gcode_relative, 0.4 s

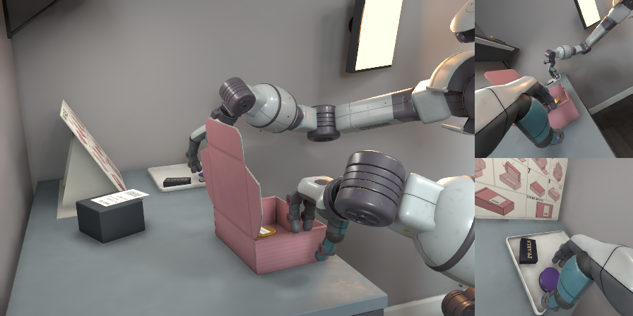R 839 -393 902, 0 0 -100, 65 -76 0, 76, tips 22 10 153, 30 106 155, 6 107 155. L 743 305 930, 8 -45 -89, -15 88 -45, 50, tips 22 -23 153, 30 -93 155, 6 -93 155. Base. Camera 1026 1145 1283, -18 -96 -22, -98 19 -5

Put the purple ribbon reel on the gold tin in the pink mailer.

T1 G91 G1 X-0.1 Y-0.2 Z-14.1 A0.0 B0.0 C0.0 S76.7
T2 G91 G1 X0.0 Y0.0 Z0.0 A0.0 B0.0 C0.0 S34.4
